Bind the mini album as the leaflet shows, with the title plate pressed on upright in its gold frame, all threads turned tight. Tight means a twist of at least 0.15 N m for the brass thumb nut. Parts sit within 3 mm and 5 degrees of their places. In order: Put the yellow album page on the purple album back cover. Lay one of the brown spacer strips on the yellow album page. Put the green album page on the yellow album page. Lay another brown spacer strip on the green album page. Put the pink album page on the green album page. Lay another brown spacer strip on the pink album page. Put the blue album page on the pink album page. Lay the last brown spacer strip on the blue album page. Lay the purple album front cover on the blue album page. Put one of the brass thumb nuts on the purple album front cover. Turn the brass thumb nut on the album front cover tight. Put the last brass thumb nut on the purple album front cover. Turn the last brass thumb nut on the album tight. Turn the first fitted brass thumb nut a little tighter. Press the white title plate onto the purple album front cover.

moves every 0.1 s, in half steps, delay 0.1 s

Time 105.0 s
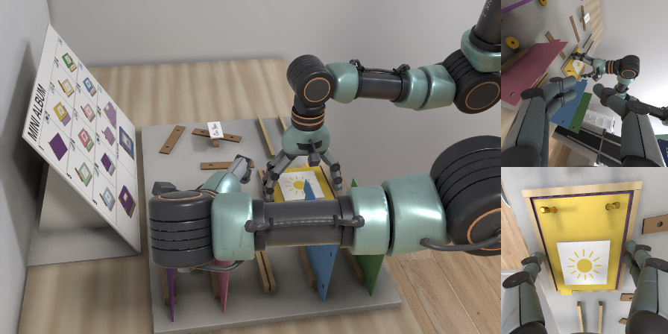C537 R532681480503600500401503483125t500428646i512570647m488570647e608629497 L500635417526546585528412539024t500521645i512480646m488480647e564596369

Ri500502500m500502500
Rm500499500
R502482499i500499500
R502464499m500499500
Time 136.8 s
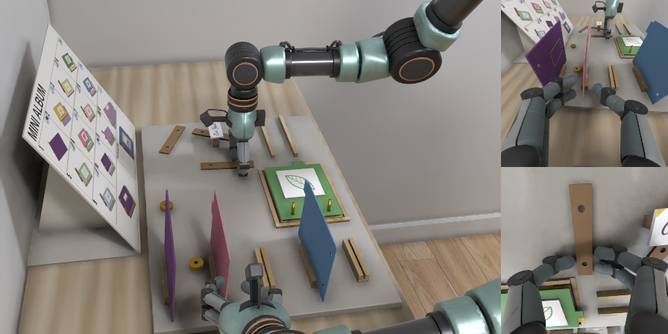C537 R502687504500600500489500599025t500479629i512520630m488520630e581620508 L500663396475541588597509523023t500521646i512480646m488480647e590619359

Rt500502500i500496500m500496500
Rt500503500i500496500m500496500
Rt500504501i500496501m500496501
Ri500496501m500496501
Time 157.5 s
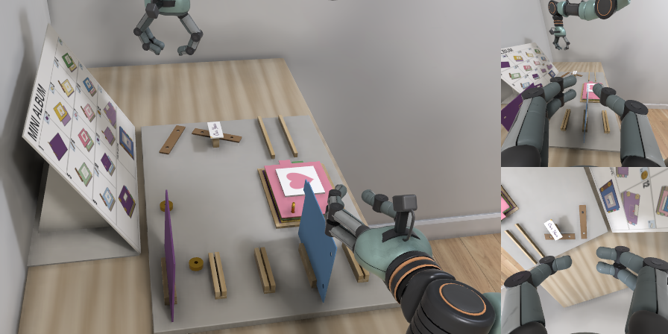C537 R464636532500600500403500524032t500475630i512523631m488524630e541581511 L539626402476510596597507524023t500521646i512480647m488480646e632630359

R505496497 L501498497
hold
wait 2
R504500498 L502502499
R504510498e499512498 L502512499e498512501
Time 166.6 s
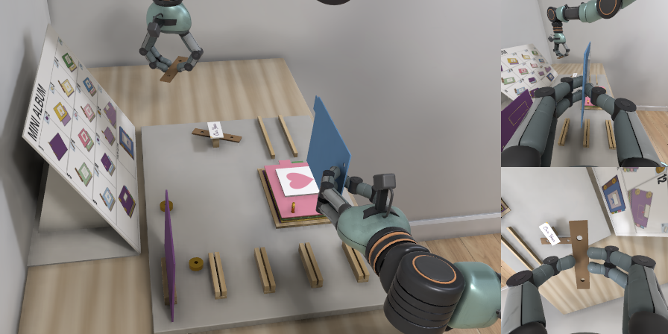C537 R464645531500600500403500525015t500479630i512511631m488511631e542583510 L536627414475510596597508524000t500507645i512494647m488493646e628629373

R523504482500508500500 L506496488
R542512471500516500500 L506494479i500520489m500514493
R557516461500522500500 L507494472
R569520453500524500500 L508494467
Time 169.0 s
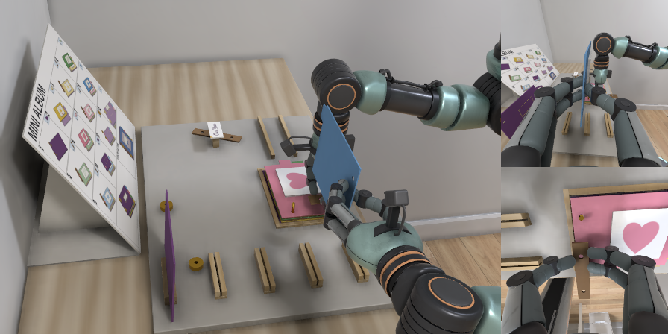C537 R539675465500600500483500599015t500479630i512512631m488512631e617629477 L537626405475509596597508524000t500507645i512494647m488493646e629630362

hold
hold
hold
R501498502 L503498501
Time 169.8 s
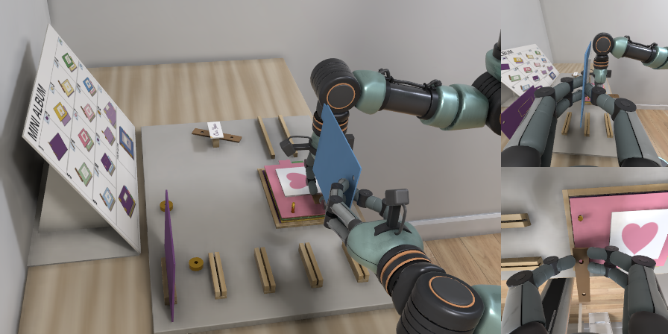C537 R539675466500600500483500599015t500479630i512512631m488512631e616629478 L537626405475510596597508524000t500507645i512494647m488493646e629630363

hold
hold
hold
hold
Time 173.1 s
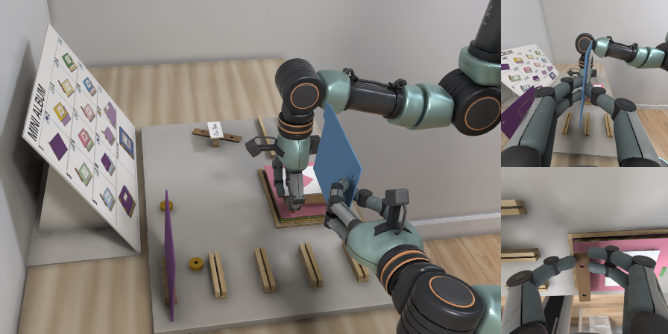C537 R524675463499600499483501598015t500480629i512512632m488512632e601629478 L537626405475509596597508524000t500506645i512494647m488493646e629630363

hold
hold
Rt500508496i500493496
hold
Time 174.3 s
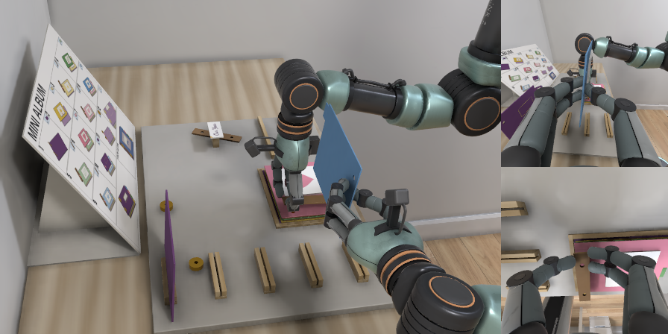C537 R523675463499600499483501599015t500480630i512512632m488512632e601629477 L537626405475509596597508524000t500506645i512494647m488493646e629630363

R502504499
R503506501
R501508502
hold
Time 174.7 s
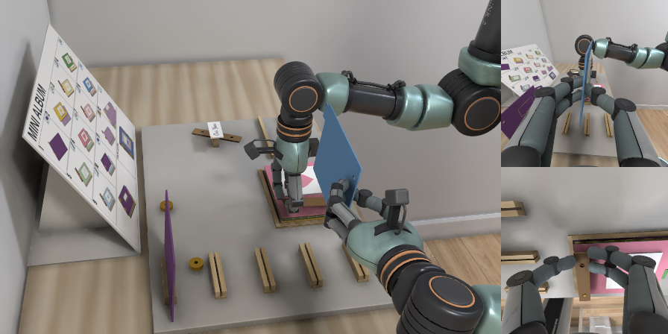C537 R523677463499600499483501599015t500480630i512512632m488512632e601629478 L537626405475509596597508524000t500506645i512494647m488493646e629630363

R500502500
R502502499
R504500498
R504500500
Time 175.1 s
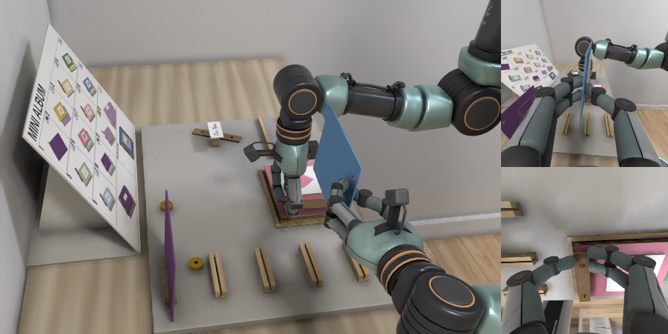C537 R523678463499600499483501599015t500480630i512512632m488512632e601629478 L537626405475509596597508524000t500506645i512494647m488493646e629630363

R503502501
R501502502
R501502502
hold
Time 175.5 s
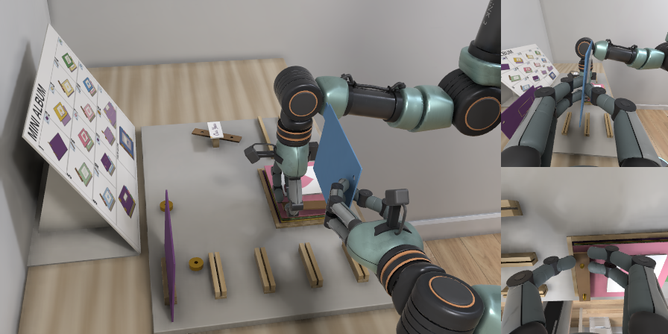C537 R523678463499600499483501598015t500480630i512512632m488512632e602629478 L537626405475509596597508524000t500506645i512494647m488493646e629630363

R504500498
R504504498
R502506499
hold
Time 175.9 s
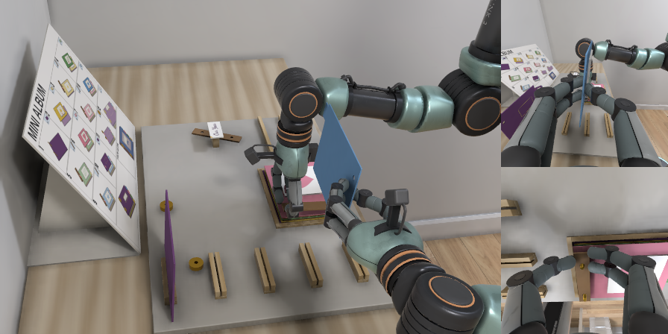C537 R523679463499600499483501599015t500480630i512512632m488512632e602629477 L537626405475509596597508524000t500506645i512494647m488493646e629630363

hold
R501498502
hold
hold
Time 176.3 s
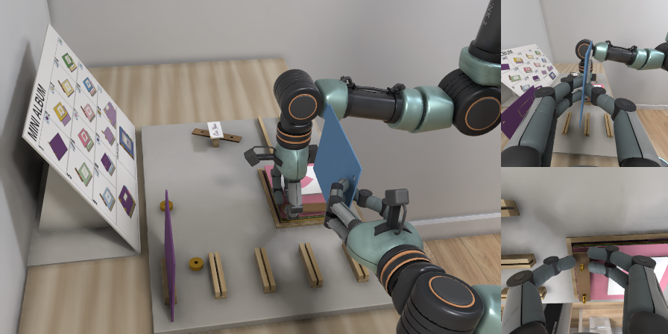C537 R523680463499600499483501598015t500480630i512512632m488512632e602629478 L537626405475509596597508524000t500506645i512494647m488493646e629630363

hold
R502504499t500504498i500496498m500496498
R502508499t500499500i500499500m500499500
R503504501t500498500i500502500m500502500
R503496501t500497500i500503500m500503500
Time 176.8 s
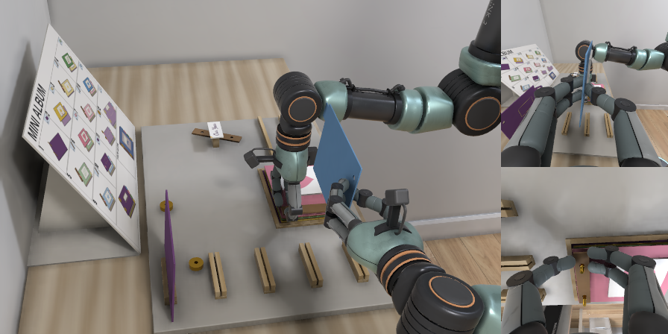C537 R523681463499600499483501599016t500479630i512512632m488512632e602629478 L537626405475509596597508524000t500506645i512494647m488493646e629630363

R503484501t500495500i500509500m500509500
R503470501t500489500i500516499m500516499
R500460500498500501500t500486505i500522505m500522505
R496454502498496501500t500481514i500522514m500522514 L503498501500498500500
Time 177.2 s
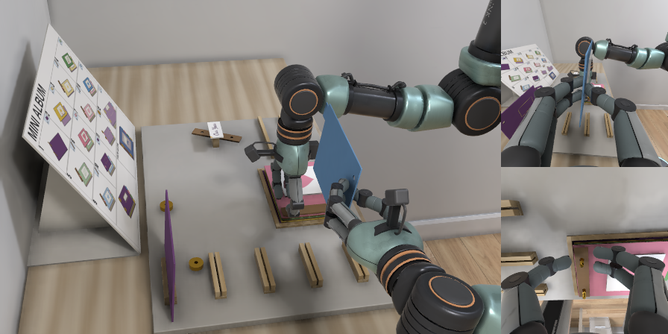C537 R523677463499600499483501598034t500472630i512523632m488523631e602629478 L537626405475509596597508524000t500506645i512494647m488493646e629630363

R484444512493480503500t500475515i500523514m500523514 L506500508498496496500
R469438524487462506500t500474510i500528509m500528509 L513498514498492492500
R456436533483448511500t500472504i500525504m500525504 L529490510500478487500
R450438531485442516500t500483502i500524501m500524501 L545484501505466482500
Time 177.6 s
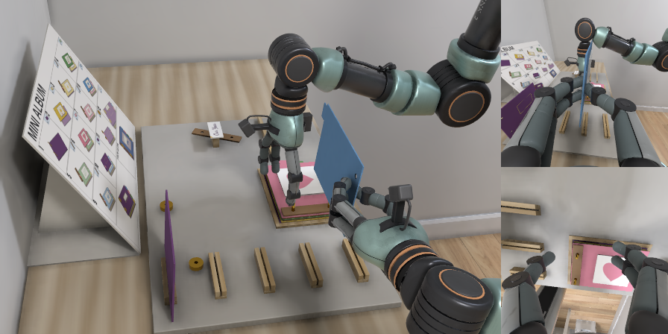C537 R519666465497600493468505595085t500447645i512549646m488549646e597629484 L538626406473511596596506527000t500506645i512494647m488493646e632630365

R450436526488440521500t500488500m500515500 L540484487513462472500
R451438519493440526500t500494499i500508499m500508499 L526488476520464464500
R453442507497440526500 L508494470526468458500
R454444498501438529500m500501500 L493500468533470453500
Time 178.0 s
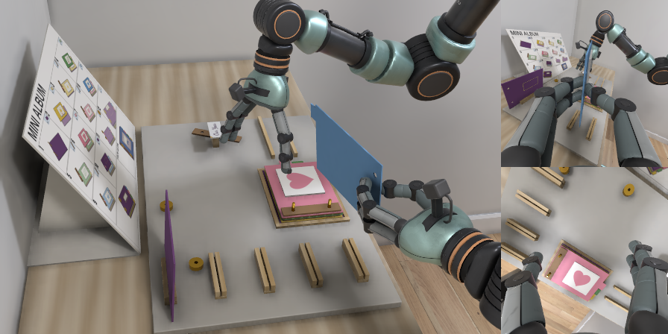C537 R507651472486597480425503566126t500426646i512573647m488573647e587624500 L545623403449512585582479553000t500506645i512494647m488493646e651627366

R467452483504444527500i500501500 L483506470536476451500
R479460466507448523500 L479508475538480450500
R493474444510454515500 L471512476539484448500
R506486426512458510500 L463516478541486447500
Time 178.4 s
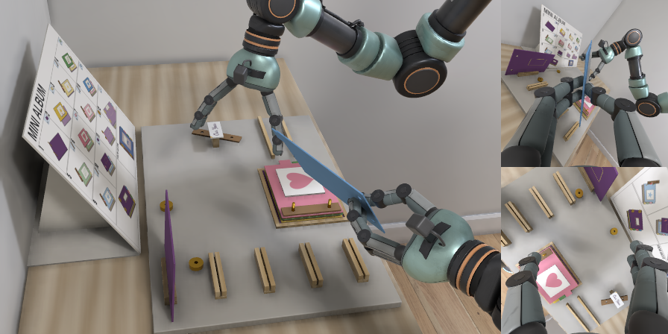C537 R499642466478595476406486529126t500425645i512574646m488574647e581623500 L540624397439512578556437554000t500506645i512494647m488493646e655626362

R516498414512464506500 L452522483541490447500
R522506416509470500500 L444526494538496446500
R515504439506476499500 L435532507534504446500
R507496468503482501500 L426540522527514449500
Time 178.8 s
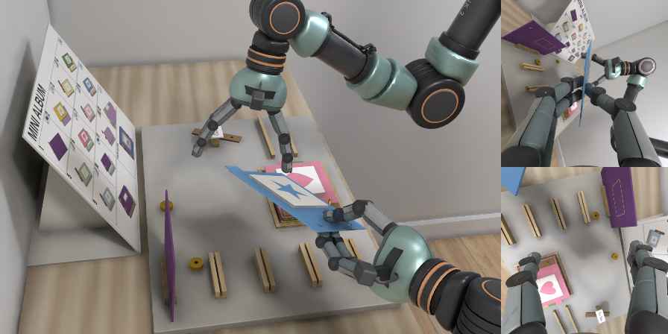C537 R502642448482596478402482503126t500425645i512574647m488574647e581625476 L529630395440514579521408533000t500506645i512494646m488493646e644628361

R503496488501490502500 L422544545514524460500
L424546559502534472500
L434542570495540485500
L446538573489542496500
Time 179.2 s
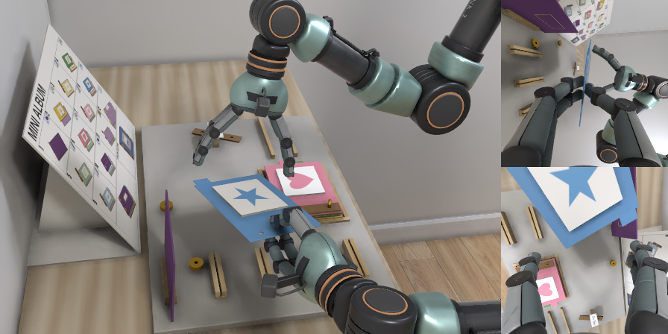C537 R503642446482596478402481497126t500425645i512574647m488574647e582624469 L512640405463521591500403522000t500506645i512494646m488493646e616628365

L458532569489540505500
L467526565490536512500
L473524560490532512500
L476522552492526506500
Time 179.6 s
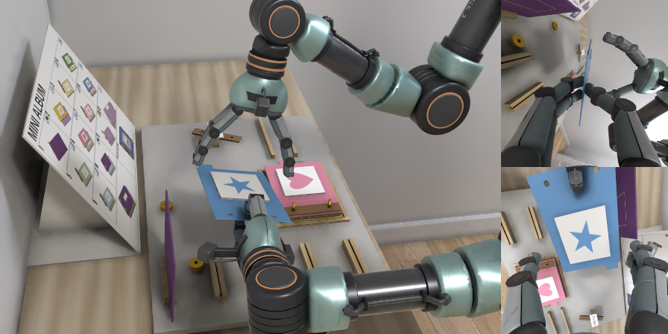C537 R503642446482596478402481497126t500425645i512574647m488574647e582624470 L504648420489526596513405527000t500506645i512494646m488493646e591619370

L479520544495520503500
L489512528496512500500
hold
hold
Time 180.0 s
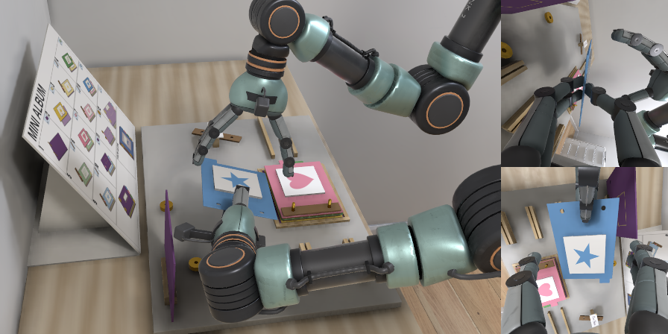C537 R502642446482596478402481497126t500425645i512574647m488574647e582624470 L500651428502530596518406529000t500506645i512494646m488493646e574607372

hold
hold
hold
hold
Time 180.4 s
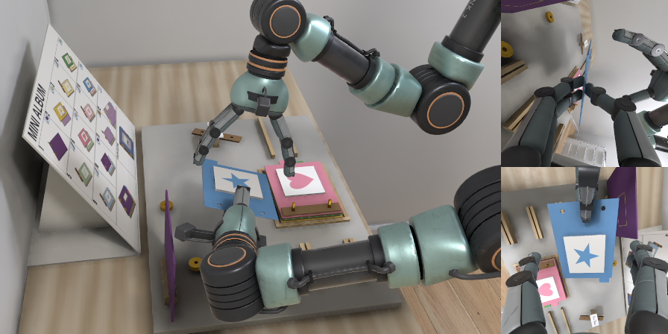C537 R503642446482596478402481497126t500425645i512574647m488574647e582624470 L500651428501530595518406529000t500506645i512494646m488493646e574607372

R500498500
hold
hold
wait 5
R501516497500500504500
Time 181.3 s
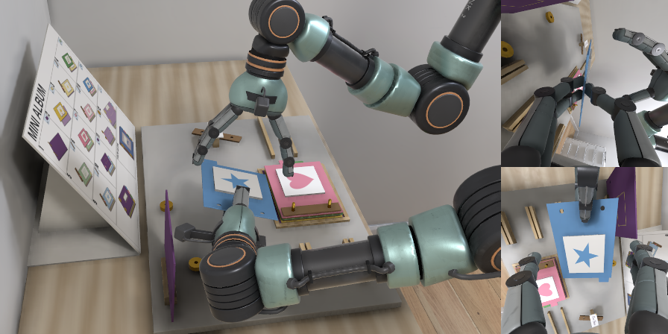C537 R502642446482596478402481497126t500425645i512574647m488574647e582624470 L500652428501530595518406529000t500506645i512494646m488493646e574607372

R499534494503500510500
R497542490502500508500
R495542489501500506500
R494532492
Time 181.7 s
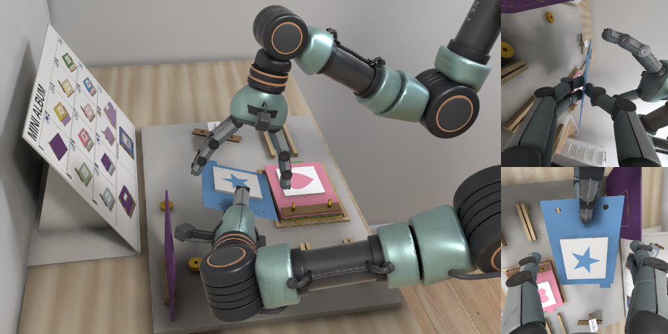C537 R502648445478595478403477497126t500425645i512574647m488574647e586625468 L500652428501530595518406529000t500506645i512494646m488493646e574607372

R496522495
R499510498
R502502499
hold
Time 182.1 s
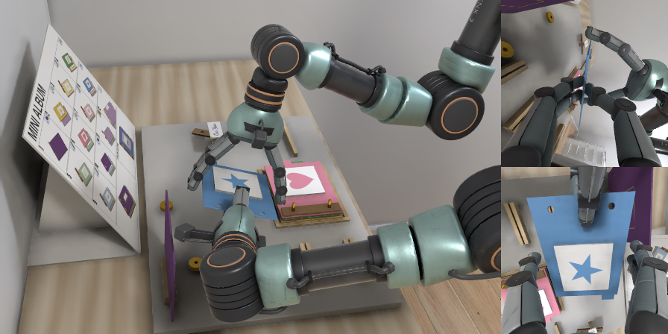C537 R500654443477595479403476497126t500425645i512574647m488574647e588625468 L500652428501530595518406529000t500506645i512494646m488493646e574607372

hold
hold
hold
R504496498
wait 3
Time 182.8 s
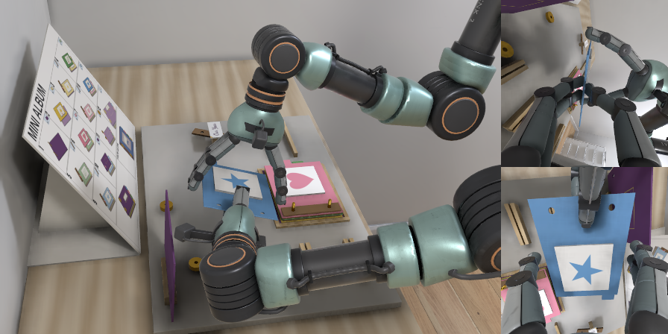C537 R500654443477595479403476497126t500425645i512574647m488574647e588625467 L500652428501530595518406529000t500506645i512494646m488493646e574607372

Rt500509500i500491500m500492500
Rt500513500i500488500m500488500
Rt500512500i500489500m500489500
Rt500507500
Rt500506503i500495502m500496502
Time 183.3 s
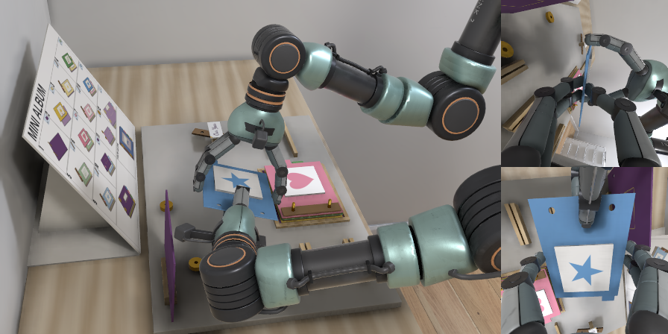C537 R500654443477595479403476497115t500433645i512566646m488565647e588625467 L500652428501530595518406529000t500506645i512494646m488493646e574607372

Rt500516505i500487504m500488504
Rt500524505i500481504m500481504 Lt500479488m500515493
Ri500481503
Rt500525502i500479502m500480502
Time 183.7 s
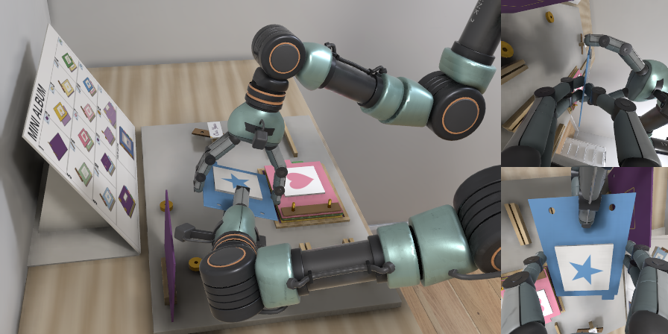C537 R501654443477595479403476497113t500434647i512565647m488565648e588625467 L500652428501530595518406529000t500507645i512494646m488493646e574607372

hold
Ri500480502
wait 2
Lt500489495i500510496m500508497
Lt500501500i500501500m500501500
Lt500502500i500499500m500499500
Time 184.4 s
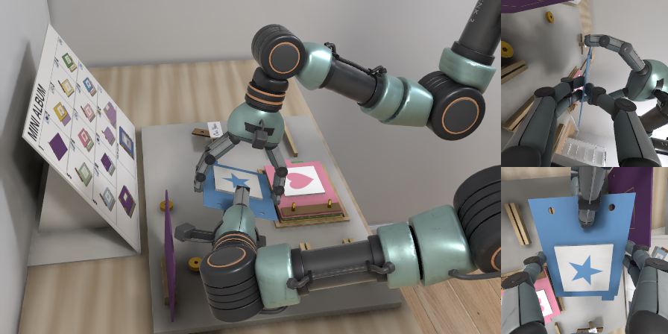C537 R500654443477595479403476497113t500434646i512564647m488564647e588625467 L500652428501530595518406529000t500507645i512494647m488492647e574607372

Lt500502500i500497500m500497500
Lt500503499i500496499m500496499
Lt500507500i500491500m500492500
Lt500511500i500488500m500490500
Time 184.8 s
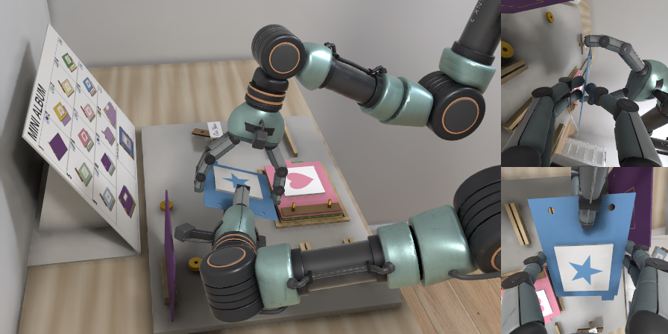C537 R500654443477595479403476497113t500434646i512564647m488564647e588625467 L500651428501530595518406529003t500511645i512491646m488489646e574607372

hold
Li500494500
hold
R502500513 L504494489
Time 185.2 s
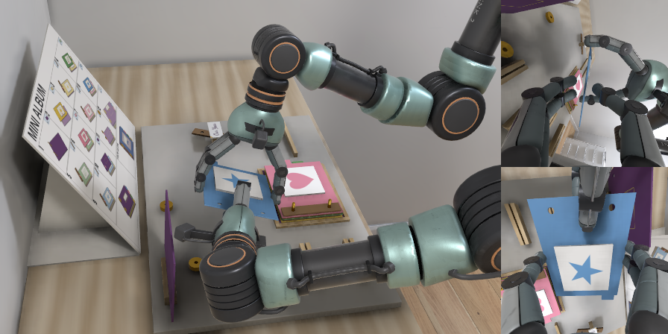C537 R500654443477595479403476497113t500434646i512564647m488564647e588625467 L500651428501530595518406529023t500520645i512480647m488481647e574607372

R502508532 L502488472
R515514557503498496500 L503486461
R536518578507496492500 L503484456
R558520587513494489500 L504486467
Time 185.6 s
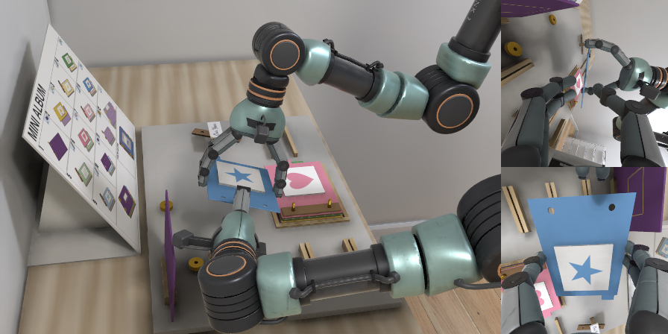C537 R503656452479596480403478495113t500434646i512564647m488564647e588627475 L500650422501530595518406529023t500521645i512480647m488480647e575608370

R579520584517492485500 L504492485
R589520579519492480500
R590522572519492480500
R581532561518492482500 L502498499
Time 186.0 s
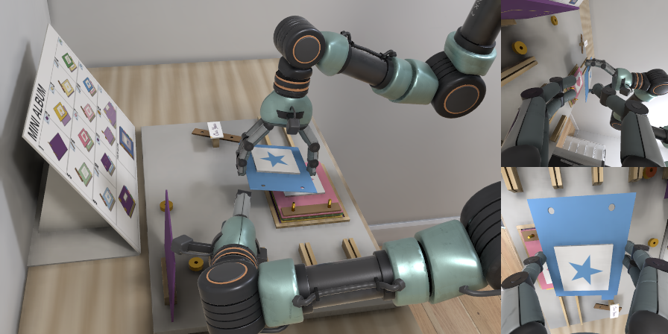C537 R520661471492599491401491488113t500434646i512564647m488564647e597628491 L500648419501530595518406529023t500521645i512480647m488480647e576608367

R563546547513494485500
R540548527508496489500
R520544513
R505530502
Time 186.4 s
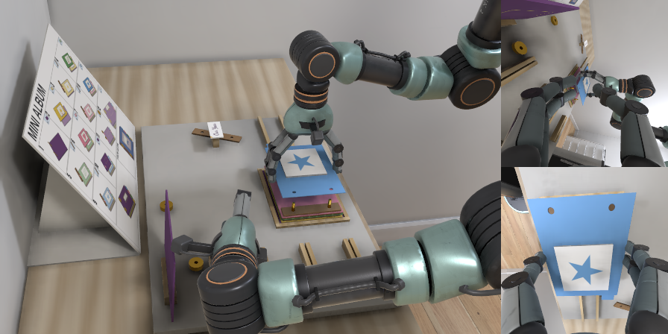C537 R532671480502600499401502483113t500434646i512564647m488564647e607628499 L500648419501530595518406529023t500521645i512480647m488480647e576608367

hold
hold
hold
hold
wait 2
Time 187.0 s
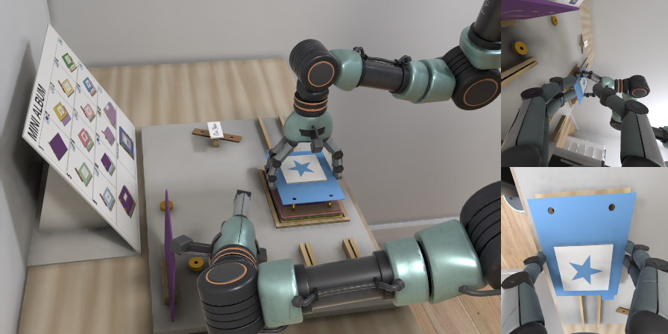C537 R532674480502600500401502483113t500434646i512564647m488564647e608628499 L500648419501530595518406529023t500521645i512480647m488480647e576608367

L504496498
hold
R502498499
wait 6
R502502499503498501500
